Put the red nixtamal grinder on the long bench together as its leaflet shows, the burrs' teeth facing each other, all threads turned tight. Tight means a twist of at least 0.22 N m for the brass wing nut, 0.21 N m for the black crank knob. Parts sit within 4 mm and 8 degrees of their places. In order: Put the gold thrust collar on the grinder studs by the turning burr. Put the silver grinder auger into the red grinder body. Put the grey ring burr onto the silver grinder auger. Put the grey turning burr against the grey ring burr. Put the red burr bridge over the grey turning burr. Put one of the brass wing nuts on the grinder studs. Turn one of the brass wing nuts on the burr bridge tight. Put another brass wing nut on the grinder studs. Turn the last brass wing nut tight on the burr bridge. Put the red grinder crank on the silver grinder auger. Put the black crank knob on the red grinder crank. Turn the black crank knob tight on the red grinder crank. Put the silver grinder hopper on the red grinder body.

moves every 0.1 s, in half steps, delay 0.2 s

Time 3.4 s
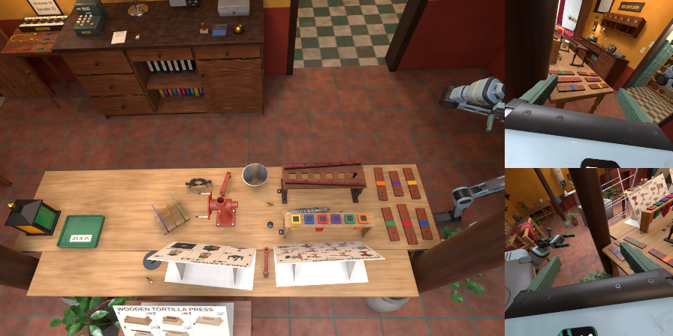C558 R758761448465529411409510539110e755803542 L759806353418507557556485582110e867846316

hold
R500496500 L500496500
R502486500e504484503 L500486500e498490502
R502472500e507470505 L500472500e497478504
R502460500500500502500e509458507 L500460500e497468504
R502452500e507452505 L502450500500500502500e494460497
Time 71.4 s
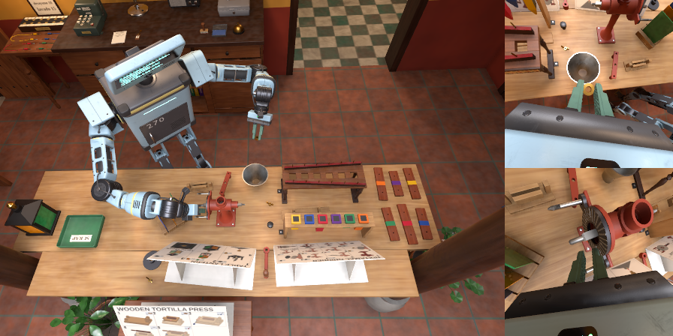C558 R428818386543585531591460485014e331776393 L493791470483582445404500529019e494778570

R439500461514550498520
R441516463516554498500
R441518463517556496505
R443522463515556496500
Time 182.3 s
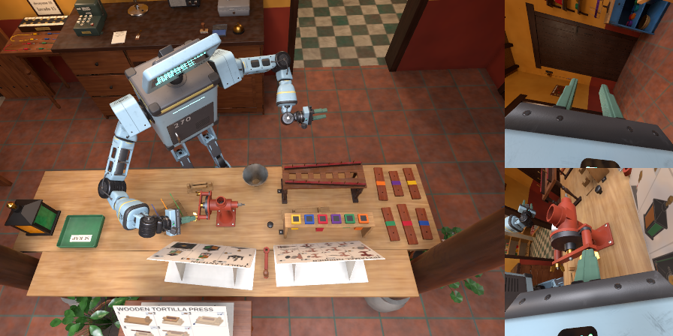C558 R421817377572557539502555416000e325797407 L588816531599498513502600501041e525770584

R498498500
R494496497498502500500
R491494495498504502500
R493496495498502502500
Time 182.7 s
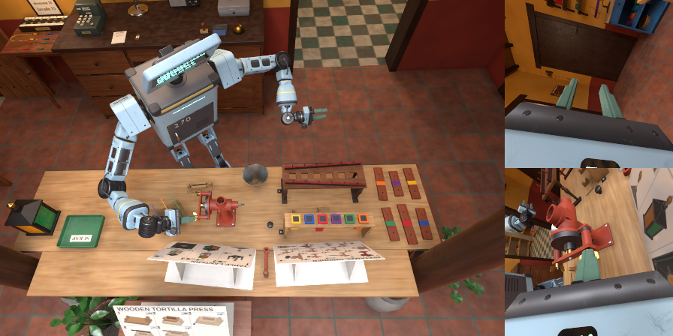C558 R421817377572557539502555416000e325797407 L588816531599498513502600501041e525770584

R497502493
R499508492
R499510492
R499510494
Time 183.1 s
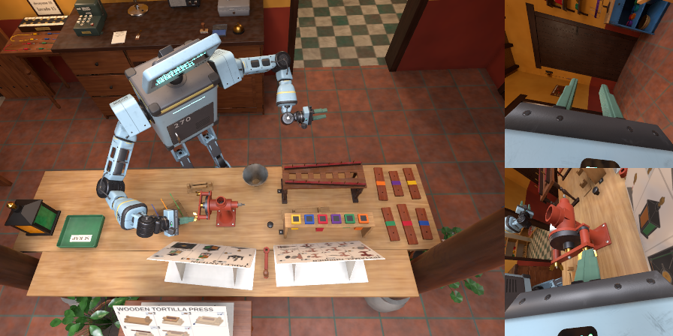C558 R419817376573558537500553415000e323796407 L588816531599498513502600501041e525770584

R501510494
R501510496
R501510496
R500512498
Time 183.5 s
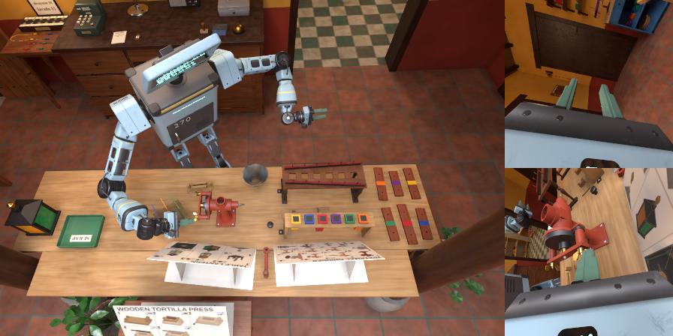C558 R419819374573558537500554416000e324797407 L588816531599498513502600501041e525770584

R500512500
R502514500
R502514502
R502516502
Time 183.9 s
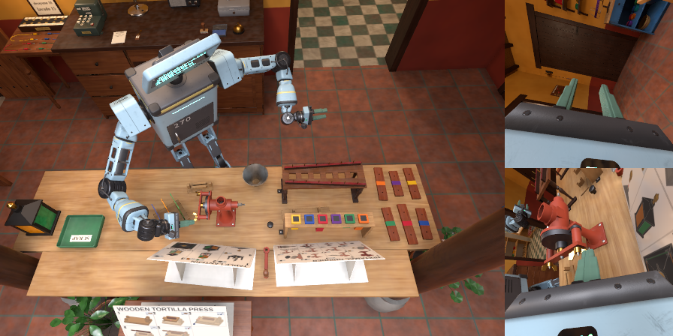C558 R419821374573558537500554416000e325797407 L588816531599498513502600501041e525770584

R501514504
R501512506
R501512508
R501512508
